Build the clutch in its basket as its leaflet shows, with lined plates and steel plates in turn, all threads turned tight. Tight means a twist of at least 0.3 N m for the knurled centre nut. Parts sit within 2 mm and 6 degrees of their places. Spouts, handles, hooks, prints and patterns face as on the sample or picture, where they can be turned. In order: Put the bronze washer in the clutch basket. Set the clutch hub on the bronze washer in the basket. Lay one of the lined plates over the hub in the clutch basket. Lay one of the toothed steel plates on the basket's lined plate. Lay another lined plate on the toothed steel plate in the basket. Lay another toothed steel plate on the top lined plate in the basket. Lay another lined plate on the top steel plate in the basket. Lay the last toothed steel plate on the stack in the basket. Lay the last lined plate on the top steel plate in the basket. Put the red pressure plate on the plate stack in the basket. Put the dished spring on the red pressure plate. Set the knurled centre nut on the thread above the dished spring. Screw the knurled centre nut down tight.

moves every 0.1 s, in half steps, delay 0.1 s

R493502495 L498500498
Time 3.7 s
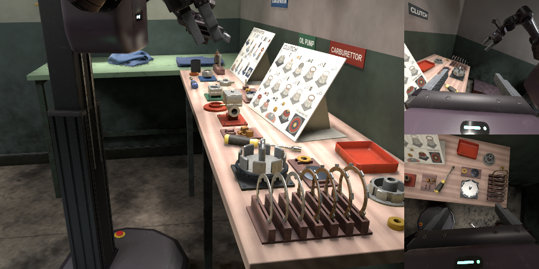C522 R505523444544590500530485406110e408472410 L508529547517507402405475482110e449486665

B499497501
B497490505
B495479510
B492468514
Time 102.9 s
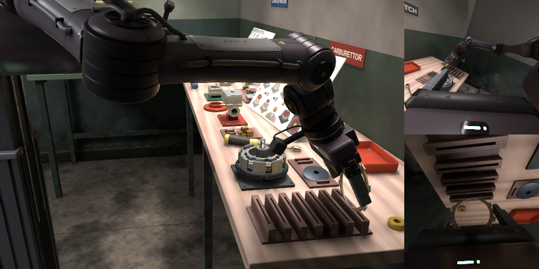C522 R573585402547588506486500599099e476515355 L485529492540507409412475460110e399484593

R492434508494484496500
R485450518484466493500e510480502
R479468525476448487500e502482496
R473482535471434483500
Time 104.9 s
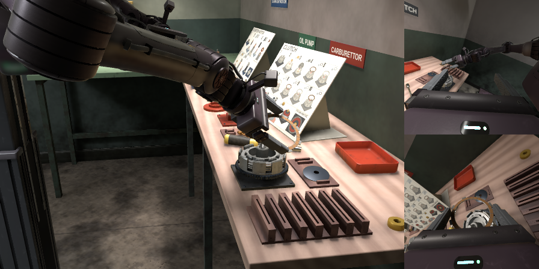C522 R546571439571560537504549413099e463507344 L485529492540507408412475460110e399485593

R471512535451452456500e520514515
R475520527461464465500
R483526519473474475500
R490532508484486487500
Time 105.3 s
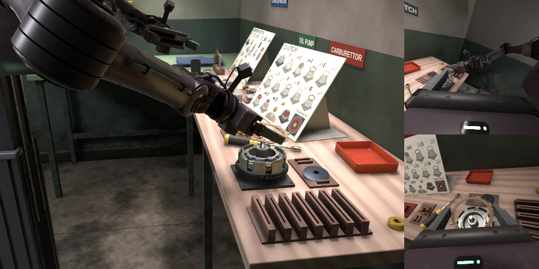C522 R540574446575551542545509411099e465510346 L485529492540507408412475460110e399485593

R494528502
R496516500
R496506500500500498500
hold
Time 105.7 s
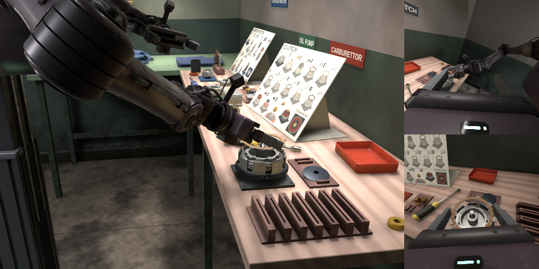C522 R539579447575550543550500413099e466513347 L485529492540507409412475460110e399485593

hold
R498508500
R498516500502498502500
R498520498
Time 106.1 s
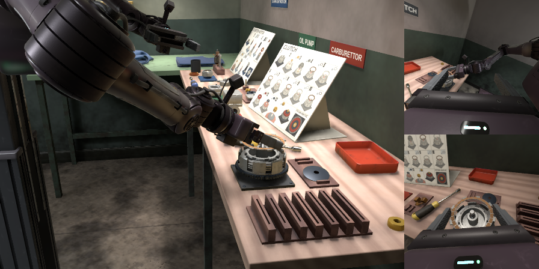C522 R539580447575550543550500414099e467513348 L485529492540507408412475460110e399485593

R498522496
R496518498
R498512500500500500511
R498506500
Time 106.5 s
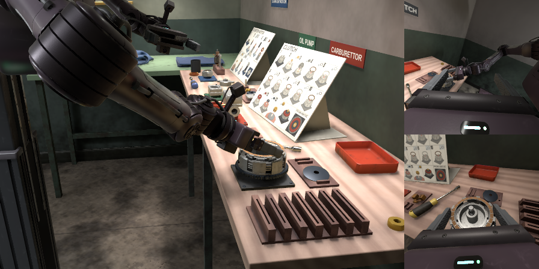C522 R539584447574550545551501414099e467515348 L485529492540507409412475460110e399485593

hold
hold
hold
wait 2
R498486500
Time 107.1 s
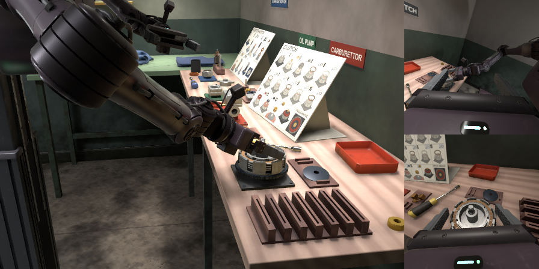C522 R539585447574550544551501414110e467515349 L485529492540507408412475460110e399485593

R498468498
R500454494498496500500
R502446486496492502500
R515444469488484508500
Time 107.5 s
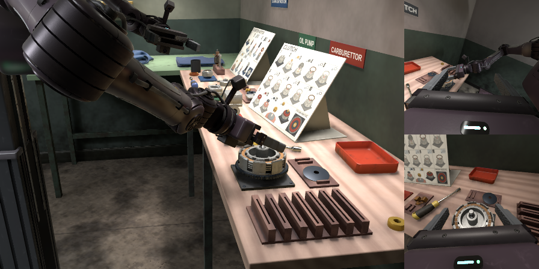C522 R539579447574551545552501414110e466512347 L485529492540507408412475460110e399485593

R528454449480472511500
R539464427475464515500
R543474413471458519500
R545484406473454521500
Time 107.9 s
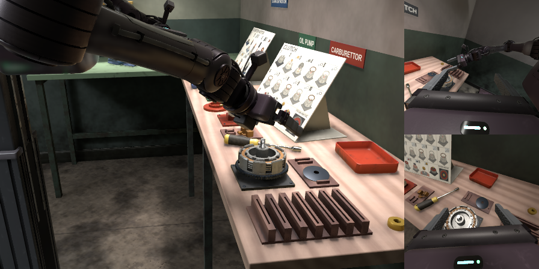C522 R545568437560562550567494426110e460502341 L485529492540507408412475460110e399485593

R547492406475452519500e551478526
R545498406477450517500e573478539
R543500411481452517500
R533502427485460516500
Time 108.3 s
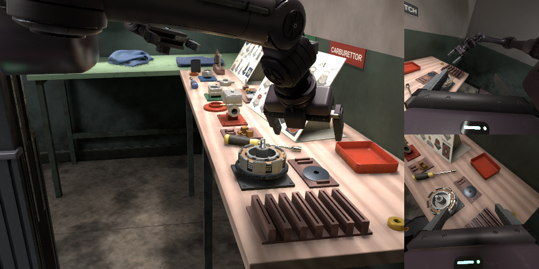C522 R556566416531578554590494456110e466496344 L485529492540507409412475460110e399485593

R524502445490468512500
R509502470494482506500
hold
R494502500
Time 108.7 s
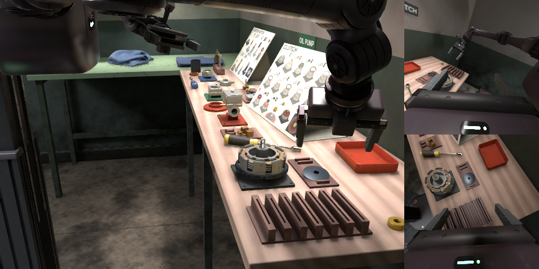C522 R563566403511584553598500479110e478492353 L486529492540507409412475460110e399484593

hold
R496502502500500500500
hold
L498502502
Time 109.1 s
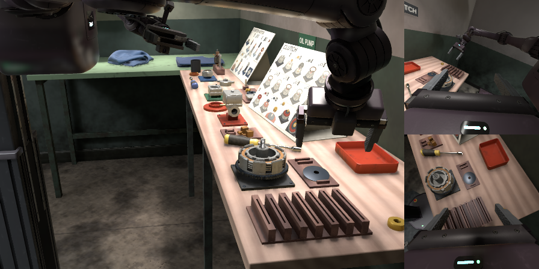C522 R562566403511584553598500479110e478492353 L485529492540507409412475460110e399484593

L500504504502498502500
L502508506502498504500
L504512508504498504500
L506514510506496506500
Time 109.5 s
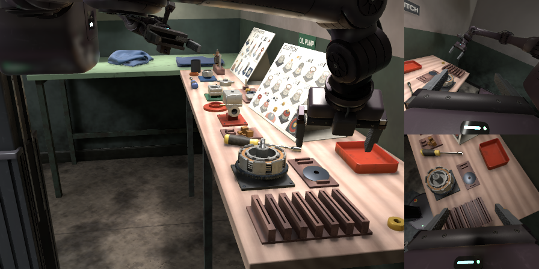C522 R562566403511584552598500479110e478492353 L486530492540508409413474459110e399484593

L510518514506494508500
L513522518508492510500e504528504
L515524521510492512500e502532504
L515524523510492514500
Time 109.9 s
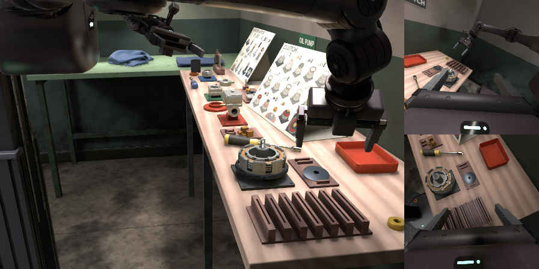C522 R563566403511584553598500479110e478492353 L489534495544515411417470454110e398485593

L519530529511488516500
R496500500 L521530533511486516500e512522502
L523530535511486516500e508528506
L523530541513484516500e510526504
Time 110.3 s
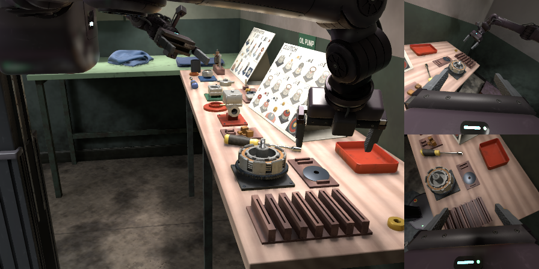C522 R563566403511584552598500479110e478492353 L494540501548528417425465444110e397487593

L522530545513482518500e514522504
L522530549513480518500e516522503
L524530553515480519500e520524507
L524530557515478519500e522520505
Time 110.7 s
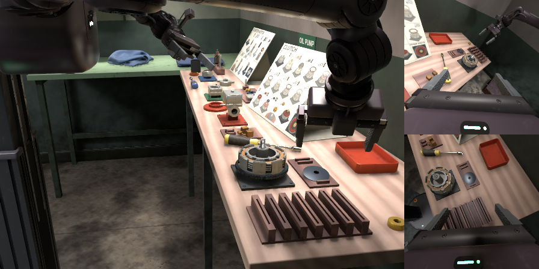C522 R562566403511584552598500479110e478492353 L500546511554542427438461432110e395489593

L522524559513476518500e524514505
L520524565513476518500e524516505
Re521504519 L518520567515474517500e524520505
L516516569515472517500e528516505
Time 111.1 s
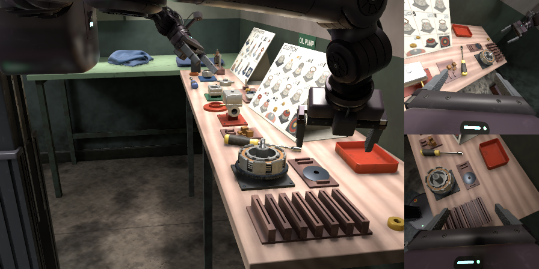C522 R562566403511584552598500479110e478492353 L506552526559559445460462417110e395493593

Re521500519 L516512571515472517500e528512505
L512512572514472514500e530512505
Re521504519 L509506574514472512500e528510505
Re521502519 L506500572514472512500e530508505
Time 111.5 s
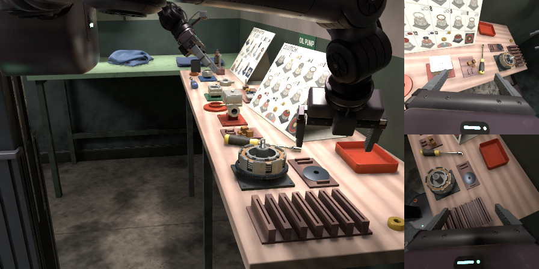C522 R563566403511584553598500479110e478492353 L510555540561570462480467408110e395495593

Re521502519 L504498572514472510500e532504505
Re521502519 L502496570514474510500e532500505
L498492568514474508500e532496505
Re521502519 L496488566514474506500e532494505
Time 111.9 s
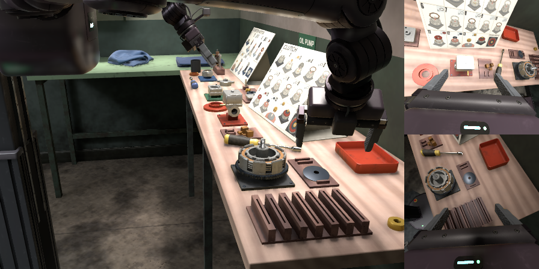C522 R563566403511584552598500479110e478492353 L511554557560579485505477403110e397497593

Re521502519 L494488564514476506500e532494505
Re521502519 L492484560512476506500e534492505
Re521502519 L490484556512478504500e532488505
Re521502519 L490484552512480504500e530486505
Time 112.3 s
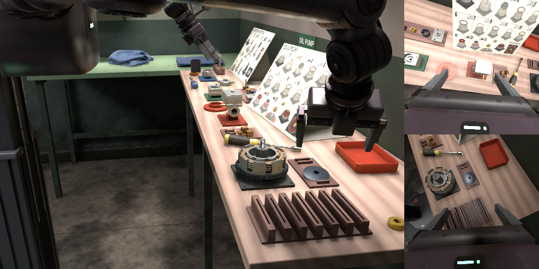C522 R563566403511584552598500479110e478492353 L510551570557582502522486404110e398498593

L488484548510482504500e528484503
L488482544508482502500e524480505
L489484540508484502500e524478503
L487486532508486502500e524482505
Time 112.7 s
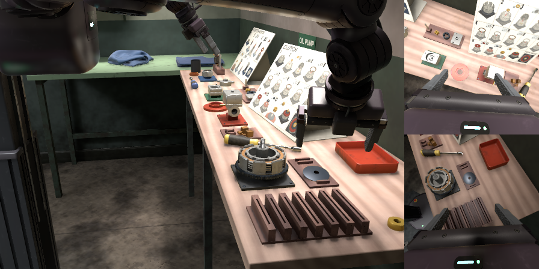C522 R563566403511584552598500479110e478492353 L509548581554583516536494407110e400499593

L489486528506488500500
L489488522504490500500
L491492516504494500500
L494494512504496500500
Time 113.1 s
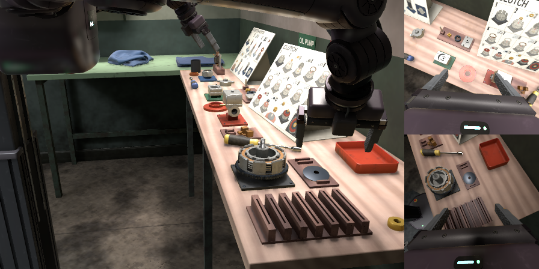C522 R563566403511584552598500479110e478492353 L507545587552582524545498411110e401500594

L494496506
hold
hold
hold
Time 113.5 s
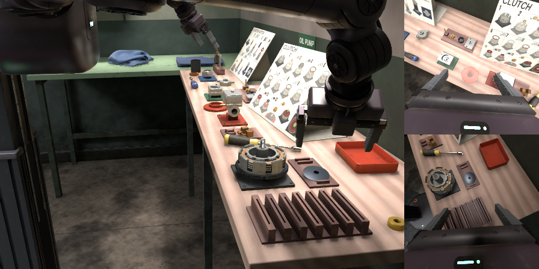C522 R563566403511584552598500479110e478492353 L507544589551582527546500411110e401500594

hold
hold
L492500498
hold
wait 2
